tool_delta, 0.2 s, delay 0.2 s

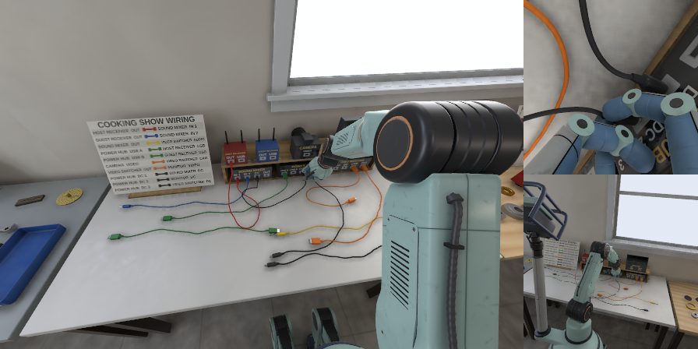R 232 572 555, -4 93 38, -10 -38 92, 14, tips 0 27 99, 8 -4 127, -8 -3 128. Base. Head -8 45. Camera 596, 0 71 71, 100 0 0

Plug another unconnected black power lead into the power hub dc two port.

R501514505497502497487t500501502i493502497m511504495 B500500500 E500500
